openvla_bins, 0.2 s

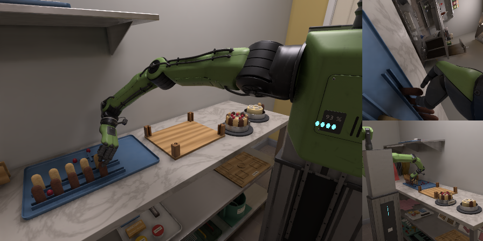R -305 158 716, -43 90 0, 60 29 -74, 13, tips 15 27 124, 15 66 126, 6 43 74, -10 40 66. Base. Camera 1323, -3 -92 -39

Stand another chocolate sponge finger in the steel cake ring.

128 128 128 128 128 128 31 128 130 128 128 125 128 128 128 128 128 128 128 128 128 128
